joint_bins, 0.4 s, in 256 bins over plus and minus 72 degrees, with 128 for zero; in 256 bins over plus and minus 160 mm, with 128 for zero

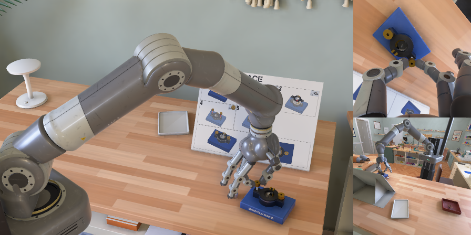R joints 43 53 30 85 -44 59 -169, 642 -194 91, 0 0 -100, -85 52 0, 13, tips 0 -20 175, 30 95 176, 0 17 177, -30 95 177. Torso joints 908. Base. Camera -292 -787 1013, 60 59 -54, 69 -73 -3

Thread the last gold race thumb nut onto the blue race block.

128 129 128 128 128 127 128 0 128 128 128 128 128 128 128 128 128 128 128 128 128 128 128 128
